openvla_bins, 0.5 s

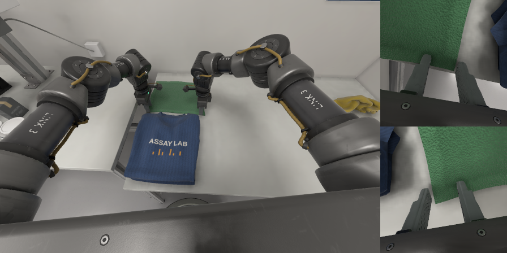R 60 -93 776, 0 56 83, 5 -83 55, 37. L -235 -110 789, 0 56 83, -4 83 -56, 37. Base. Head -5 55. Camera 1371, 0 -57 -82

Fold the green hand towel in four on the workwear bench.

129 135 136 139 128 128 86 129 135 135 138 128 128 85 128 128 128 128 128
